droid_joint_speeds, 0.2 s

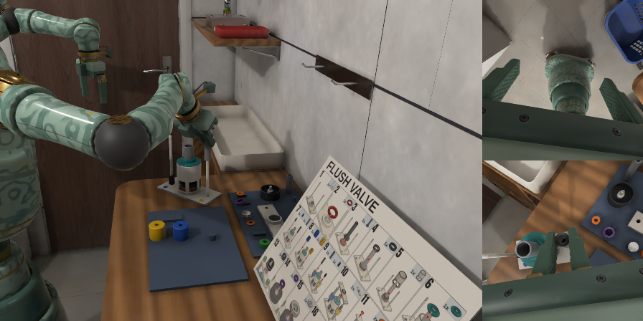R joints 71 85 -60 124 91 -73 -127, 490 -368 180, 60 11 -79, 19 -98 0, 17. L joints 122 38 -106 108 -104 100 -145, 456 161 201, 0 0 -100, 0 -100 0, 110. Torso joints 316. Base. Camera -232 -1150 594, 68 61 -40, 68 -73 3

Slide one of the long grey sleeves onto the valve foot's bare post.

[-0.25, 0.00, -0.15, -0.01, -0.42, 0.37, -0.01, 0.90, 0.00, 0.00, 0.00, 0.00, 0.00, 0.00, 0.00, 0.00, 0.000, 0.000, 0.000, 0.00]
